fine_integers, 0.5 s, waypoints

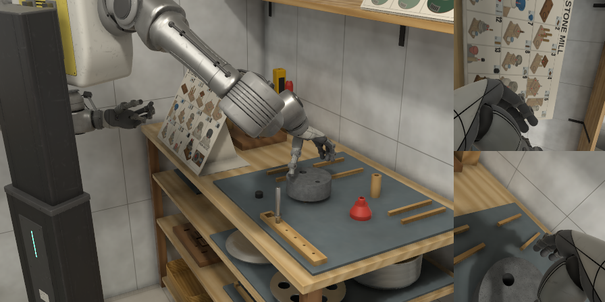R 440 -464 901, 0 0 -100, 99 -15 0, 104, tips 7 -26 126, 25 128 125, 7 128 126, -11 129 122. L 299 63 1029, 20 -85 49, -84 11 53, 29, tips 15 -28 134, 26 -73 135, 6 -74 135, -11 -44 71. Base. Camera -758 -1212 1520, 70 61 -37, 65 -76 -3
43972,-46356,90056,-23867,-20422,-4,10370,683,-2618,12552,2504,12821,12535,670,12831,12579,-1122,12894,12177,29946,6330,102891,10491,-3678,10355,2892,1490,-2839,13430,2573,-7349,13518,649,-7352,13545,-1098,-4363,7088,0,0,0

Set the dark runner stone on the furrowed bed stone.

44070,-46310,88028,-23936,-20323,-15,10370,685,-2655,12532,2504,12739,12520,670,12766,12525,-1119,12842,12193,29937,6324,102898,10493,-3678,10355,2928,1456,-2859,13378,2610,-7340,13495,654,-7311,13503,-1099,-4385,7058,-2,-1,-1
